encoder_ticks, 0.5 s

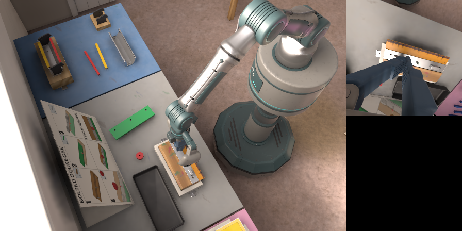R joints -32 49 84 3 47 9, 568 343 933, -2 4 -100, -34 94 4, 0. Torso joints 244. Base. Camera 665 822 2111, -7 -46 -88, -99 12 1
1689,2600,3007,2087,2579,2151,0,244,0,0,2048

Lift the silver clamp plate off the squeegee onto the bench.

1686,2606,3007,2087,2573,2154,34,244,0,0,2048
